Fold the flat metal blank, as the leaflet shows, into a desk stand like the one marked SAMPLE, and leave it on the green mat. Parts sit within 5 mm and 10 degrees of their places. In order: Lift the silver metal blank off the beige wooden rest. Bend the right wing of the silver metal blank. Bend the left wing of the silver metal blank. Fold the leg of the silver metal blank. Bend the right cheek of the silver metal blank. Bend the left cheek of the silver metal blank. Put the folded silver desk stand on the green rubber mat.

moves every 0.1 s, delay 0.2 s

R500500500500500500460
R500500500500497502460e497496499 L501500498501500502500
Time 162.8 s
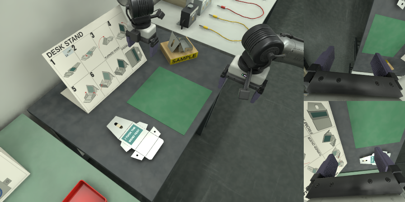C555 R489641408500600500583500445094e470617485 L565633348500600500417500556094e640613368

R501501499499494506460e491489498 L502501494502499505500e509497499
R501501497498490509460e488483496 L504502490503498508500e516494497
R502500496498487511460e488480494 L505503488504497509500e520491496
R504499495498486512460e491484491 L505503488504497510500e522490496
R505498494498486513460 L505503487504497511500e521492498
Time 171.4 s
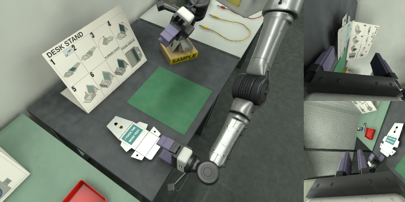C555 R508612383435521427486591539019e479588471 L504683325418512556490401506094e584647362

L489502507
hold
hold
hold
L500500500500500500460
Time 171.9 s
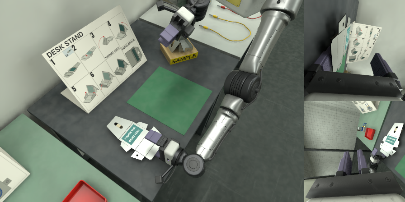C555 R508612383435521427486591539019e479588471 L496684330418512556490401507094e579647365

L500500500500500500460
L500500500500500500460
L500500500500500500460
L500500500500500500460
L499499500500500500460
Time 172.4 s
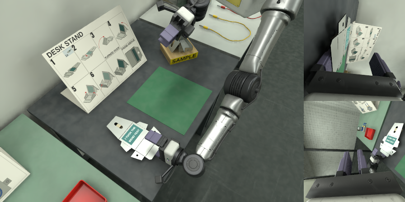C555 R508612383435521427486591539019e479588471 L496684330418512556489401507078e579647365

L500499500500500500460
L500500500500500500460
L500501500500500500460
L500500500500500500462
hold
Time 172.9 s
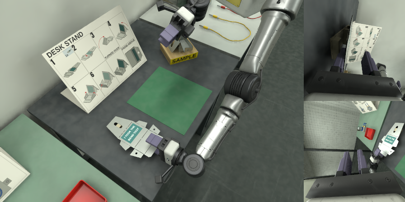C555 R508612383435521427486591539019e478588471 L496684330418513556489401507038e579647365

hold
L500500500
hold
hold
hold
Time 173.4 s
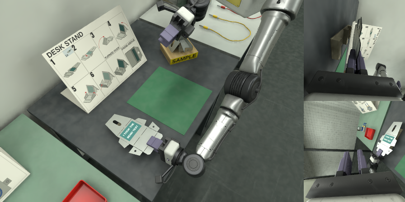C555 R508612383435521427486591539019e479588471 L496684330418513556489401507001e579647365

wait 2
R499490499503501496500 L500485500501500501500
R499480497506503491500 L500469502502500501500
R498471496508504487500 L502455505505501501500
R498471495509504486500 L503449508508501500500
R496472494508504488500 L503445511512502500500e521509499
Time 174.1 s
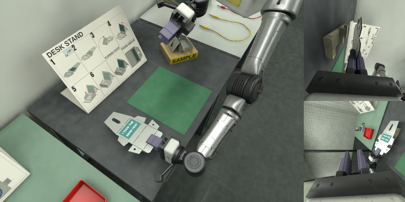C555 R507608383435528429492590543019e479586471 L496678330418512556490401506001e583651366

R495479493507504490500 L503445513514502501500e517507499
R495489493504502494500 L504446515516502501500e513506501
R494499494 L505446516517502501500
R493505495 L505447518518503501500
R493506494 L505448518519502501500
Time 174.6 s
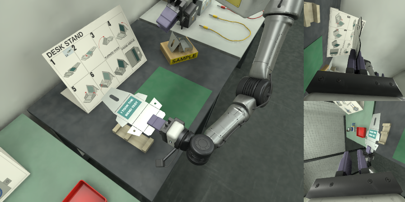C555 R505597379438549438512583554019e481581470 L497648337419498559489402483001e594656366

R494505493 L505449518520502501500
R493506493 L505453518520503500500
R489509489 L504463514516503500500
R484512484 L503474510511502501500
R482514482 L501487505506500501500
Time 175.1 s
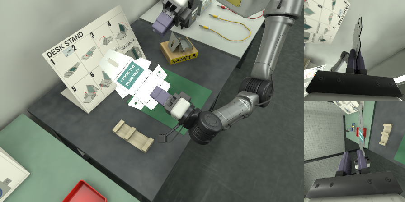C555 R502600376438549438512583554019e481583469 L500623346422479559488413452001e596659368

R483514483 L501495502
R487511487
R491507490
R495503495
hold
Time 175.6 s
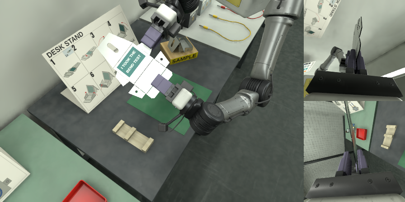C555 R494606368438549438512583554019e482587467 L501618348422474557488417446001e597660369

hold
hold
R500500500500500500481
hold
hold
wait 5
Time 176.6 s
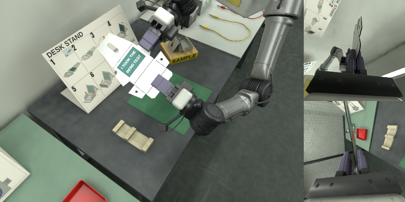C555 R493607367438549438512583554019e482587467 L501618348422474557488417446001e597660369

hold
hold
L500500500501501500500
R500498499496499503500 L499500500504502497500
R499496497492498505500 L499500500507503494500
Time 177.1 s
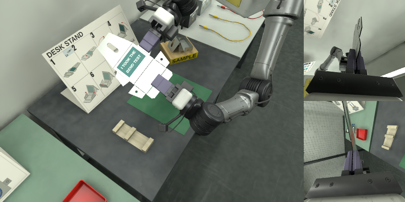C555 R493607367438549438512583554001e482587467 L501618348422474557488417446001e596660369

R499495496489496508500e495501506 L500500500511504492500
R499494495487495510500e495501506 L500500500513505490500
R499495495486495510500 L500500500514505489500
R498495495486495510500 L500500500514505489500
R497495495486496510500 L499500500514505490500
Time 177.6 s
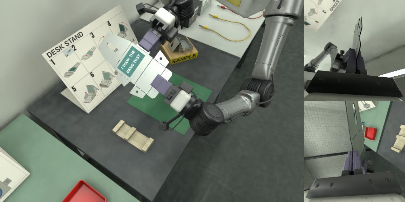C555 R492605366437531429499591540001e480588469 L501618348423474558475429434001e597659368

R497495494486496510500 L499501501514505490500
R497496494486495511500 L500501501514505489500
R497496494486495511500 L500501501514505489500
R497497494486496510500 L500501501514505490500
R496497493487496510500 L500501500514505490500e506495494
